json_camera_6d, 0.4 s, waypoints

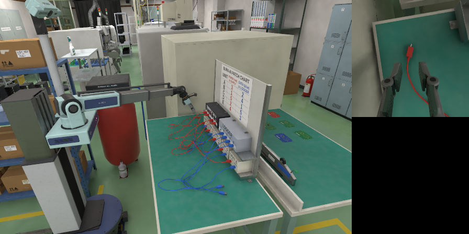R 161 -66 1882, 53 75 39, 5 43 -90, 30. Base. Camera 861, -4 -90 -44
{"arm": {"position": [0.161, -0.066, 1.882], "rotation": [0.844, -0.500, -0.193, 0.050, 0.432, -0.900], "gripper": 0.030}, "base": [0.000, 0.000, 0.000]}

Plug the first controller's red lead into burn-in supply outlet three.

{"arm": {"position": [0.204, -0.008, 1.914], "rotation": [0.843, -0.498, -0.205, 0.042, 0.440, -0.897], "gripper": 0.030}, "base": [0.000, 0.000, 0.000]}
